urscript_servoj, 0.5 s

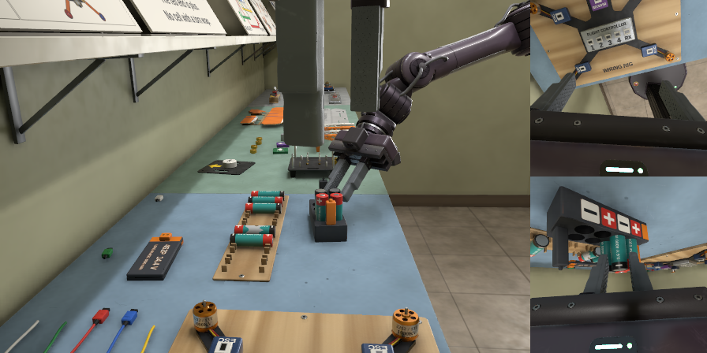R joints 59 52 -81 96 -33 8 55, 529 -65 68, 24 73 -64, -94 33 2, 26. L joints 0 127 5 119 -73 34 126, 378 388 289, 0 0 -100, 0 -100 0, 110. Torso joints 784. Base. Camera 286 672 333, 45 -85 -29, -89 -45 -4
servoj([1.0231, 0.9019, -1.4223, 1.6810, -0.5823, 0.1426, 0.9659]) # right
rq_move(195) # right
servoj([-0.0076, 2.2197, 0.0882, 2.0724, -1.2808, 0.5945, 2.1938]) # left
rq_move(0) # left
set_torso([0.784])
set_base([0.000, 0.000, 0.0000])

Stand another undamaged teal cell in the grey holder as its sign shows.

servoj([1.1917, 0.8573, -1.4984, 1.7775, -0.6201, -0.0603, 0.6096]) # right
servoj([-0.0104, 2.2187, 0.0875, 2.0717, -1.2788, 0.5923, 2.1940]) # left
set_torso([0.785])
set_base([0.000, 0.000, 0.0001])
